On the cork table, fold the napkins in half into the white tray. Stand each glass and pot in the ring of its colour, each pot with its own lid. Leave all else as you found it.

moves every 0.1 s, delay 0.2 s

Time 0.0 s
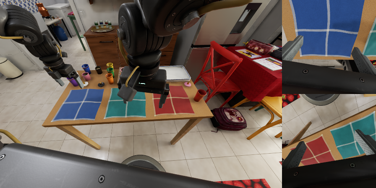C550 R503570292500600500401500514110e566488290 L404595339500600500599500486110e377500289

hold
R504501501500502500500
R511501504500505500500
R520502507500509500500
R528504510500513500500e526502500
R532504511500515500500e529497494
R533504511500515500500e530497493
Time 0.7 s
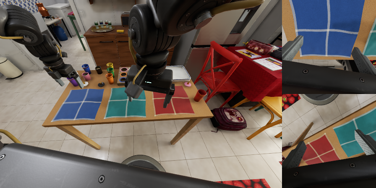C550 R510571295500600500403500526110e573489291 L404596339500600500599500486110e377500289

R533504511500515500500e530501496
R533504512500516500500
R533504512500516500500
R533504511500516500500
R533504511500515499500
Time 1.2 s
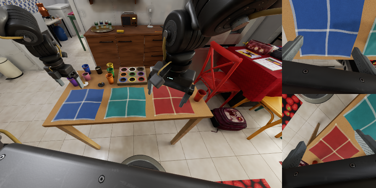C550 R527573301500600500415500552110e588490289 L404596339500600500599500486110e377500289

R533504511500515499500e524503493
R533505512500516500500e523498487
R532504512500515500500e522498486
R532504511500515500500
R532504511500515500500
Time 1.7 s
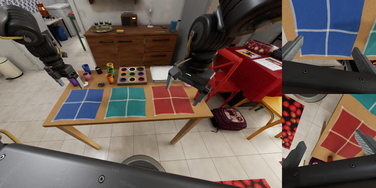C550 R544575308500600500432500574110e602492284 L404596339500600500599500486110e377500289

R533504512500516499500
R534504512500516499500e517500488
R533504511501515500500e516497485
R532504511501515500500
R533504511500516500500
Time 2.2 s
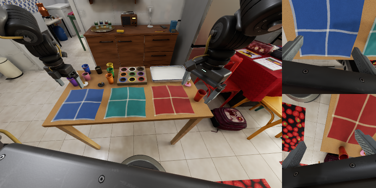C550 R561577314500600500455500589110e612493279 L404595339500600500599500486110e377500288

R533505512500516499500
R533505512500515499500
R532504511500515500500
R528503510500514500500
R522502508501511499500
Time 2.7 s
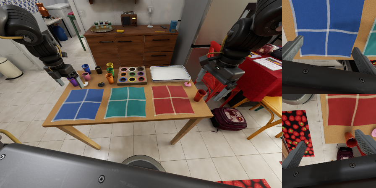C550 R578580320500600499482500598110e621498276 L404596339500600500599500486110e377500288

R513502505501506499500
R505501502500502500500
R501500500
hold
hold
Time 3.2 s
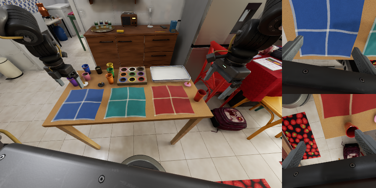C550 R584581322500600500492500600110e624500275 L404596339500600500599500486110e377500289

R500499500 L500499500
R500495500e498493499 L500495500e500495500
R500488500e498486499 L500488500e500488500
R500481499e499480499 L500481499e500481500
R500475499e499477499 L500475499e500477499
R500472500e499475499 L500472500e501475498
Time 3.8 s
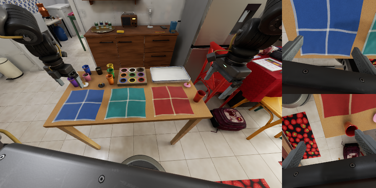C550 R584580322500600500492500600110e623499275 L404595339500600500599500486110e377500288

R500475500e499476500 L500475500e501476499
R500477500e500477500 L500477500e500478500
R500479500e500478500 L500479500e500479500
R500480500e500479501 L500480500e500479500
R500480500e500479501 L500479499e500479500
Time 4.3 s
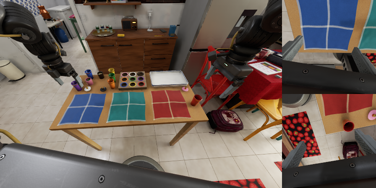C550 R584579322500600500492500600110e623498274 L404594339500600500599500486110e377499288

R500478500e500479501 L501478500e500478500
R500478500e500479500 L500478500e500479500
R500480500e500480500 L500480500e500480501
R500486500e501482502 L500486500e499483502
R500493500e501490502 L500493500e499490503
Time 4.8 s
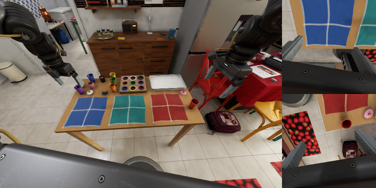C550 R584579322500600500492500600110e623498275 L404594339500600500599500486110e377499288

hold
hold
hold
R500499499
hold
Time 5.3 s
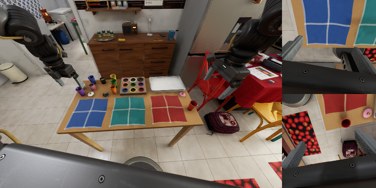C550 R584581322500600500492500600110e623499275 L404596339500600500599500486110e377500288

B503500499
L500500500 B514500497
B530500494
B544500491
B551500490
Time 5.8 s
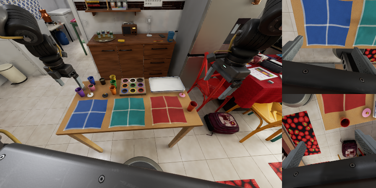C550 R584580323500600501492499600110e624499278 L404595340500600501599500486110e377500291

B552499489
B546499490
B535500494
B519500498
hold
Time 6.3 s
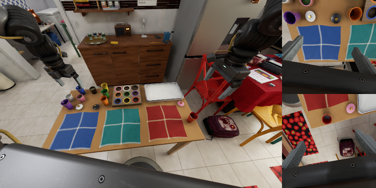C550 R584581322500600499492501600110e623499274 L404596339500600499599500486110e376500287

hold
hold
hold
hold
hold
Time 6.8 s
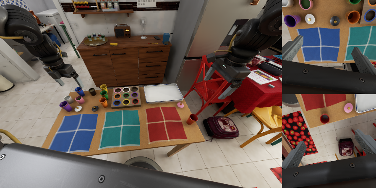C550 R584580322500600500492500600110e623499276 L404595339500600500599500486110e377500289

hold
hold
hold
hold
hold
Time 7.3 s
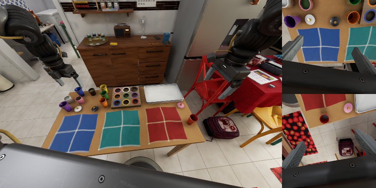C550 R584580322500600500492500600110e623499275 L404595339500600500599500486110e377500289

L499500500
L497499498500499499500
L494499497501498498500
L491500496501497497500
L489500495501496497500
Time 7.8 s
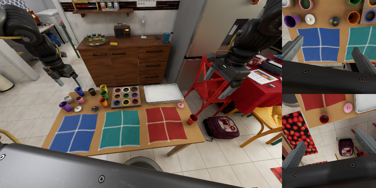C550 R584580322500600500492500600110e623499275 L403595339501600500599499487110e375501287

L487501494501495496500e484506484
L486502493502494494500e481509480
L485504491502494493500
L485506489502494492500
L487509488502494490500
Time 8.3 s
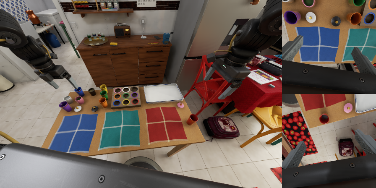C550 R584580322500600500492500600110e623499275 L396596335510599504599490496110e366505278

L491512488501493489500e474527475
L495515489501494488500e476530476
L501518489501495486500e477537477
L509521490502496484500e478545479
L517523492502498483500e480550482
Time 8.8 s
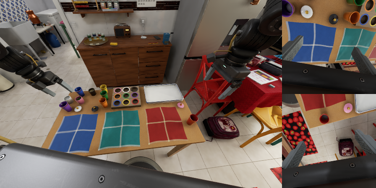C550 R584580322500600500492500600110e623499275 L393603329530595509595469506110e353521265

L525524494501500482500e484556489
L535524497501501481500e489561495
L545522500501503481500e494563504
L556519503502506481500e502564511
L565515504502509481500e509563520
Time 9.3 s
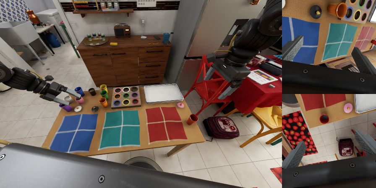C550 R584580322500600500492500600110e624499275 L408615327559580511580440505110e346551261

L571508505502511481500e516559529
L576502504503513483500e522553535
L579498502503515485500e528545541
L580493500503516488500e534535548
L580488497504517490500e539526552
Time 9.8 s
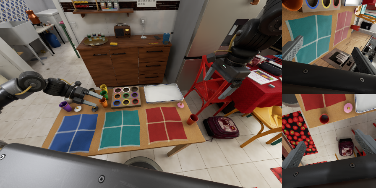C550 R584580322500600500492500600110e623499275 L445619329582557499557419487110e355580276

L578485493505519493500e543515555
L575483488505520496500e547507555
L571482484506520498500e550496555
L566483479508520501500e551486552
L559484476509520503500e553477549
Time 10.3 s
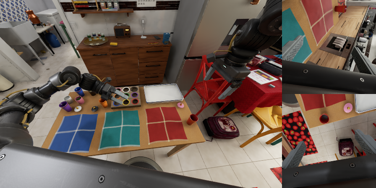C550 R584580322500600500492500600110e623499275 L485612325583549474539415464110e378587305

L552487474510520505500e555470545
L546490473512520507500e556463540
L538494474513519508500e555456534
L531497476513518510500e554452527
L523500479514517511500e552450520
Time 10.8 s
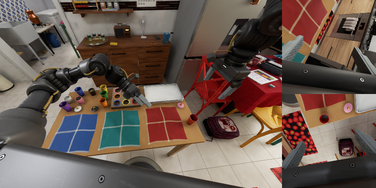C550 R584581322500600500492500600110e623499275 L511606312564564458529429436110e406570327

L517503483515515512500e550450515
L511505487516513513500e547450509
L506506492515512513500e546451502
L502506496515511513500e542452498
L498507501515509512500e539456493
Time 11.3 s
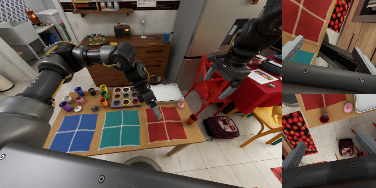C550 R584580322500600500492500600110e623499275 L519608304537586464522454414110e432545334

L496506504515508512500e535459491
L494504507514507511500e531463489
L493503508512506510500e529467487
L493502509511505509500e525471487
L493501510510504508500e522475487
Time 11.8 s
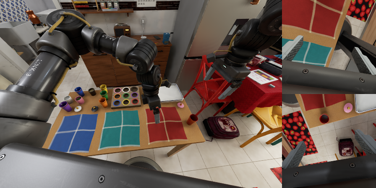C550 R584581322500600500492500600110e623499275 L517610307514598483516481403110e449524330

L493500510509503507500e519479488
L494500508508502506500e515484490
L496499506506501504500e511488492
L497499505504501503500e507492494
L498499503e504495497
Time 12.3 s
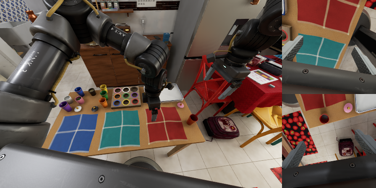C550 R584581322500600500492500600110e623499275 L514611311502600498512498401110e458514324

L499500501501500501500e502498499
hold
hold
hold
R497509499500500500460 L500504500500500500460
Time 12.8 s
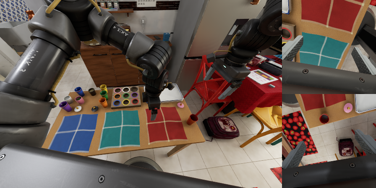C550 R584581322500600500492500600110e623499275 L514611312500600500512500401110e460513323

R494520498500500500460 L500510500500500500460
R491533498500499500460 L502517500500500500460
R488541498500499500460 L503521501500500500460
R487546497500499500464 L503523501500500500461
R486546496 L502523500
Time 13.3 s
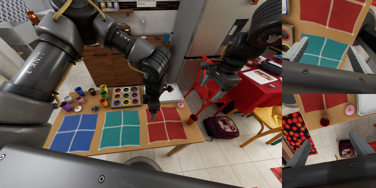C550 R581593321500600500491500600072e624506281 L515617312500600500512500401075e462518325

R486546495e495524520 L502523499
R486546496500499500500e493525521 L503523499
R487546496e493527521 L503523500
R487546496e492530521 L503522501
R487546496501499500500e491531520 L502522501
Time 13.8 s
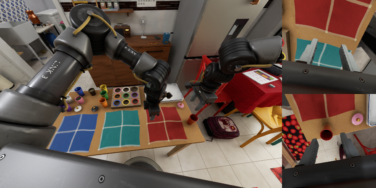C550 R574617319500600499490501599050e621519292 L516629312500600500512500401050e466527327

R487546497e490533519 L502522500
R489546497e491534517 L501526499
R490547497500499501500e491535515 L502531500
R494547498e492538512 L502538500
R497546500e498546507 L501543500
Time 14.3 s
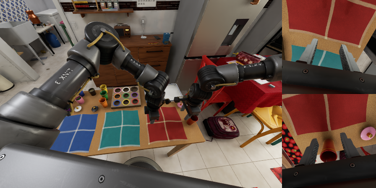C550 R568641318500600500489500599050e615537302 L517642312500600500512500401050e469538328

R499538500e501542503 L500538500
R500527500 L500527500
R501514499 L500514500
L499505499
hold
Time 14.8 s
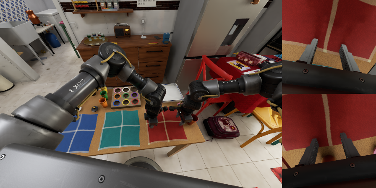C550 R567658317500600500488500599050e614553303 L517658313500600500512500401050e472551329

hold
hold
R500503500 L500502500
R499505500 L500505500
R499506500e499503502 L500507500e497512501
R500506501 L500506500
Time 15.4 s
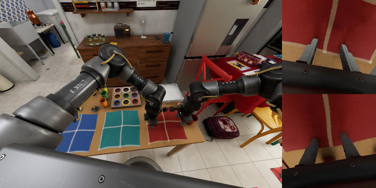C550 R567659317500600500488500599050e615554303 L517659312500600500512500401050e472552329

R500504500
hold
R500504500500500500500
hold
hold
